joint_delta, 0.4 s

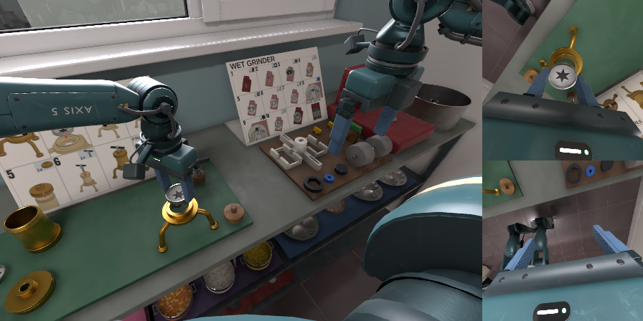R joints 27 106 -6 125 -65 99 -148, 288 -384 283, 0 0 -100, 0 -100 0, 110. L joints 108 -3 -113 76 -66 73 14, 451 -75 147, -1 0 -100, 84 54 -1, 53. Torso joints 377. Base. Camera 103 -41 513, 66 -36 -66, -48 -88 0

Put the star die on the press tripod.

R501500498500499500500500 L479497472492492471491490 B500500500
